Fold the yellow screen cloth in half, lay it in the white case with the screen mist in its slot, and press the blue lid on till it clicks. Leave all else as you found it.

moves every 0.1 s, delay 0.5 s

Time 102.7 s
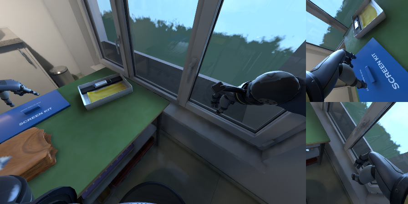C547 R565589326500600500513500599022t515528624i523566625m506566626r490540566l478539559e632548260 L328605350484598512437499422063t515506624i515401626m506456574r490460566l479461560e364558265

hold
L499508500
L499516500
L499518500
L499516500
L500514499
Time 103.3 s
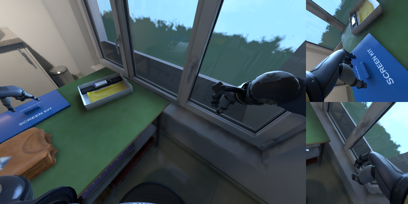C547 R565589326500600500513500599022t515528624i523566625m506566626r490540566l478539559e632548260 L328610350484598512437499422063t515506624i515401626m506456574r490460566l479461560e365559265

L500511500
L500506500
hold
hold
hold
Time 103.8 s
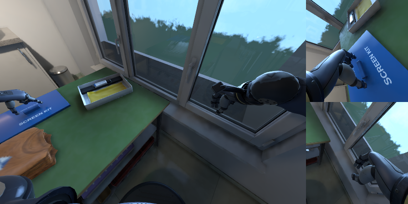C547 R565589326500600500513500599022t515528624i523566625m506566626r490540566l478539559e632548260 L327618350484598512437499422063t515506624i515401626m506456574r490460566l479461560e365561266

Lt499490501i500506500
Lt499486501i500510500
Lt500487500i500509499
Lt500490499i500509499
Lt500504500i500510500
Lt500497500i501505500l500500499
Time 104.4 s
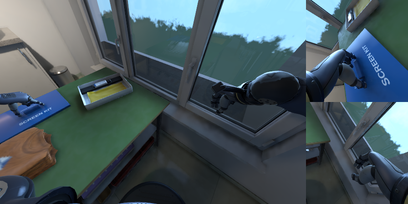C547 R565589326500600500513500599022t515528624i523566625m506566626r490540566l478539559e632548260 L327620350484598512437499422060t515504624i515403626m506456574r490460566l479461560e365561266

Lt500488500i501510501m501500497r500500497l500500497
Lt501477499i501512500l501500497
Lt501480499i501513500m500500497r500500497
Lt501481499i501517499m500500497r500500497l501499497
Lm500500497
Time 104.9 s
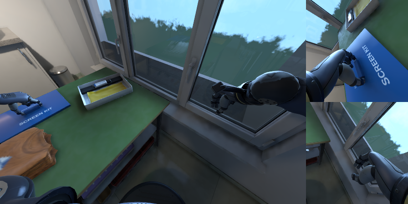C547 R565589326500600500513500599022t515528624i523566625m506566626r490540566l478539559e632548260 L327620350484598512437499422046t515497624i515415625m506456574r490460566l479461560e365561266

Lm500500497r500500497l500500498
Lm500500497r500500497l500500498
hold
Lm500500497r500499498l500499498
hold
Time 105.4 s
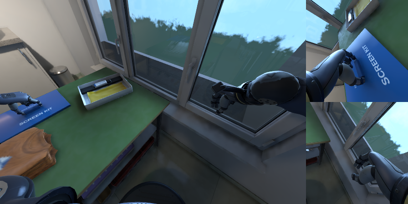C547 R565589326500600500513500599022t515528624i523566625m506566626r490540566l478539559e632548260 L327620350484598512437499422043t515492625i515413626m506456569r491460561l479460555e365561266

Lm500500497r499499498
hold
Lm500499498r499499499l500499499
hold
hold
L500490500r500498499
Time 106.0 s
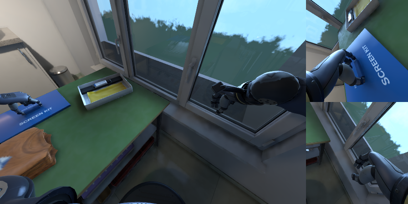C547 R565589326500600500513500599022t515528624i523566625m506566626r490540566l478539559e632548260 L327620350484598512437499422043t515492625i515413626m506456564r490459557l479460552e365561266

L500480500
L500470500
L501466499
L501470500
L500479500
L500490500
hold
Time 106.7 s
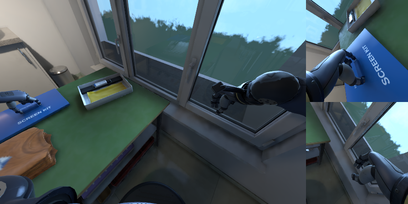C547 R565589326500600500513500599022t515528624i523566625m506566626r490540566l478539559e632548260 L327615350484598512437499422044t515492625i515413626m506455562r490457556l478459551e365560265

L501499500
hold
L502499501
L511499505
L522499510500502500500
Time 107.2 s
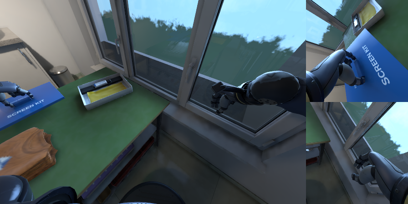C547 R565589326500600500513500599022t515528624i523566625m506566626r490540566l478539559e632548260 L327604350484598512437499422043t515492625i515413626m506455562r490457556l478459551e365558265

L533499516500503500500
L542499520500504500500
L547500523500504500500
L548500524500504499500
L548499524500504499500
L548499524501504500500
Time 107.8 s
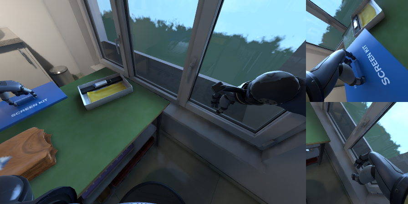C547 R565589326500600500513500599022t515528624i523566625m506566626r490540566l478539559e632548260 L334604353484598512436499423043t515492625i515413626m506455562r490457556l478459551e364558264

L548499523501504500500
L548498523500504500500
L548498524500505500500e510506523
L549500524500505500500e512505525
L548499524501504500500e513506525
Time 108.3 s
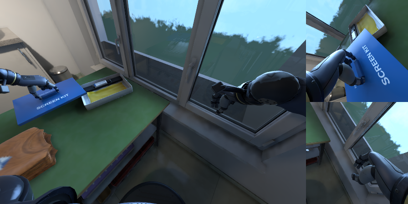C547 R565589326500600500513500599022t515528624i523566625m506566626r490540566l478539559e632548260 L359604366485598513431499428043t515492625i515413626m506455562r490457556l478459551e366560269

L548499523501504499500e515507527
L548499523500504500500e518507529
L548500523500504500500e520506529
L546499523500504500500e522504529
L542499521501504500500e521502526
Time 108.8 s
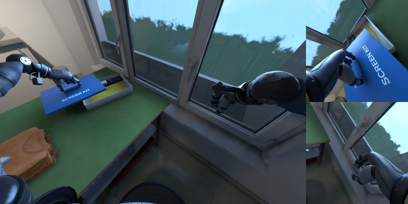C547 R565590326500600500513500599022t515528624i523566625m506566626r490540566l478539559e632548260 L385605379486598514425498434043t515492625i515413626m506455562r490457556l478459551e372564282

L532500515
L521501509500501500500
L510500505500501500500
hold
hold
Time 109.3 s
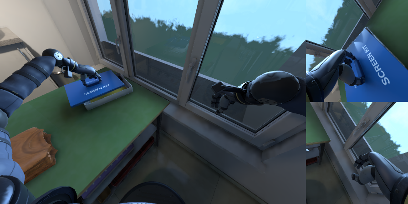C547 R565589326500600500513500599022t515528624i523566625m506566626r490540566l478539559e632548260 L410604392487598515420499440043t515492625i515413626m506455562r490457556l478459551e382567297

hold
hold
L500500503497500500500
L501501507493500499500
L502503506
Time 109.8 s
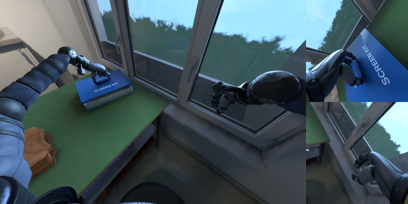C547 R565589326500600500513500599022t515528624i523566625m506566626r490540566l478539559e632548260 L418605396487598515419499442043t515492625i515413626m506455562r490457556l478459551e386567301

L501505503498500500500
L500506500
L499505499
L499503497
L498501494
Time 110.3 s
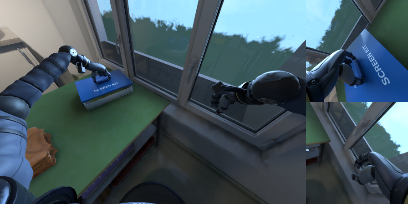C547 R565589326500600500513500599022t515528624i523566625m506566626r490540566l478539559e632548260 L418605397489599509419496442043t515492625i515413626m506455562r490457556l478459551e390567305

L498500492
L498500492
L499501494501500500500
L499503496
L500503496502500500500
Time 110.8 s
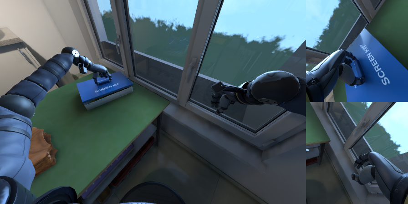C547 R565589326500600500513500599022t515528624i523566625m506566626r490540566l478539559e632548260 L418608397488599509419496442043t515492625i515413626m506455562r490457556l478459551e389568303

L500503496503500500500
L500503496504500500500
L500503497504500500500
L500503498
L500503500
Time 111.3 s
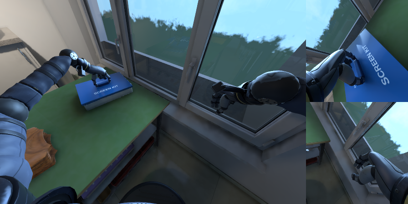C547 R565589326500600500513500599022t515528624i523566625m506566626r490540566l478539559e632548260 L417609394488599510419496442043t514492625i515412625m506455562r490457556l478459551e386569300

L501502500
hold
hold
L500505500
L501509500
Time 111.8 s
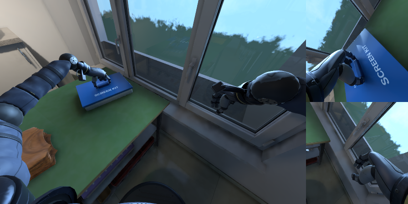C547 R565589326500600500513500599022t515528624i523566625m506566626r490540566l478539559e632548260 L417611393488598516419499442043t514491625i514412625m506455562r490457556l478459551e384570298

R500500500 L501512500
L500515500
L500519500
L500521500
L499521500
L499520500
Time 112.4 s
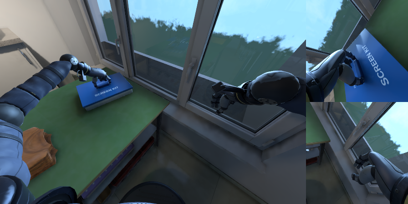C547 R565589326500600500513500599022t515528624i523566625m506566626r490540566l478539559e632548261 L418611394488598517419500442043t513492625i514413625m506455562r490457556l478459551e384570299

L499514500
L498507500
L499501500
L499496500
L499495499
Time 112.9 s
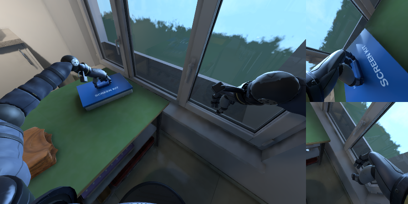C546 R565589326500600501513500599022t515528624i523566625m506566626r490540566l478539559e632548262 L418612395488598517419500441044t512493624i513413625m506455562r490457556l478459551e384571299

Lt501483498i502518499
hold
hold
hold
L501500500
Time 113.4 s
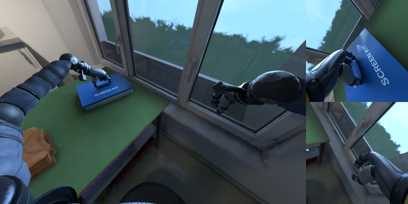C547 R565589326500600500513500599022t515528624i523566625m506566626r490540566l478539559e632548260 L418611393488598515419499442043t514492625i515413625m506455562r490457556l478459551e384570298

L501502500
hold
L500501500
hold
hold
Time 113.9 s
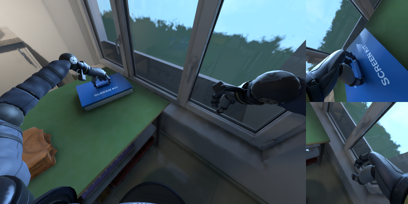C547 R565589326500600500513500599022t515528624i523566625m506566626r490540566l478539559e632548260 L418611393488598515419499442044t514492624i515413625m506455562r490457556l478459551e384570298

Lt500491500i501509500
Lt500501500i500501500
Lt500502500i500498500
Lt500503500i500497500
Lt500503500i500496500
Lt500507500i500492500m500501503r500501502l500501502
Lt500511500i500490500m500501506r500503503l500501504
Li500489499r500502506l500501503
Li500495500m500500506r500501504l501501505
L500500499t501501500i500499500m500500506l501501504
Li500502501r500500502l501501504
Lm500500503r500500502l500500502
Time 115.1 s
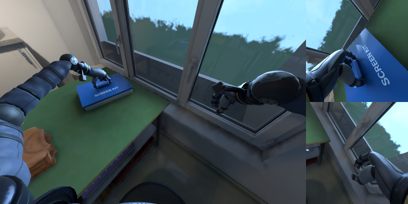C547 R565589326500600500513500599022t515528624i523566625m506566626r490540566l478539559e632548260 L418611394488598516419499442052t514498624i515408625m506455563r490457556l478459552e384570298

Lr500500502
Lr500500502
L500494500r500500502
L500484500r500500502e499491501
R500500500 L500474499
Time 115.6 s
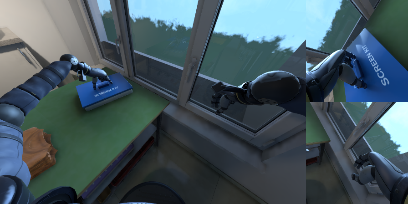C547 R565589326500600500513500599022t515528624i523566625m506566626r490540566l478539559e632548260 L418612393488598516419499442064t515507624i515399625m506456573r490460563l479461559e384570298

L502466497
L505462491
L508459483
L509458477
L510459476
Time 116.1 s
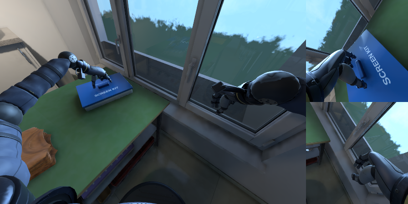C547 R565589326500600500513500599022t515528624i523566625m506566626r490540566l478539559e632548260 L418606393488598516419499442064t515507624i515399625m506456574r490460566l478461559e384568298

L509466479
L507476485
L504486491
L502494497
hold
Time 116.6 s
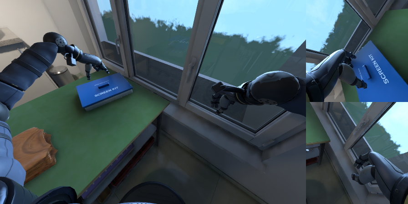C547 R565589326500600500513500599022t515528624i523566625m506566626r490540566l478539559e632548260 L422584384488598516419499442064t515507624i515399625m506456574r490460566l478461559e380561295

hold
hold
hold
hold
hold
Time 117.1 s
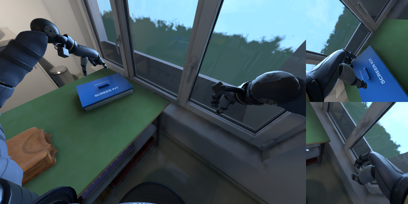C547 R565589326500600500513500599022t515528624i523566625m506566626r490540566l478539559e632548260 L424577380488598516419499442064t515507624i515399625m506456574r490460566l478461559e379559294

hold
hold
hold
hold
hold
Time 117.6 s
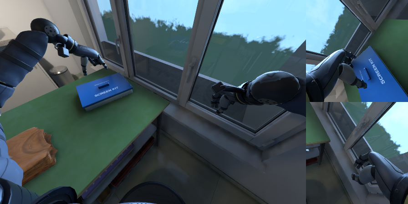C547 R565589326500600500513500599022t515528624i523566625m506566626r490540566l478539559e632548260 L424577380488598516419499442064t515507624i515399625m506456574r490460566l478461559e379559294

hold
hold
hold
hold
hold
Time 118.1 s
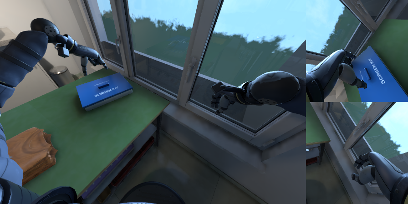C547 R565589326500600500513500599022t515528624i523566625m506566626r490540566l478539559e632548260 L424577380488598516419499442064t515507624i515399625m506456574r490460566l478461559e379559294

done
